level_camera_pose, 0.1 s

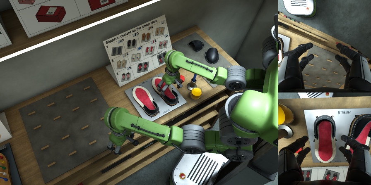R 166 1103 745, 0 100 0, -86 0 -51, 88, tips 19 -52 147, 18 52 147, -18 51 147, -18 -51 147. L -82 1008 381, 0 100 0, -59 0 -81, 62, tips 19 39 147, 18 -39 147, -18 -39 146, -18 39 147. Base. Camera 1192, 0 84 54, 100 0 0
R542776436500600500414500449088t500500500i500500500m500500500r500500500 L479752345500600500441500419062t500500500i500500500m500500500r500500500 B500500500

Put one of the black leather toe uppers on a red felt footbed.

R545771442500600500410500456088t500499500 L480752345500600500441500419063r500501500
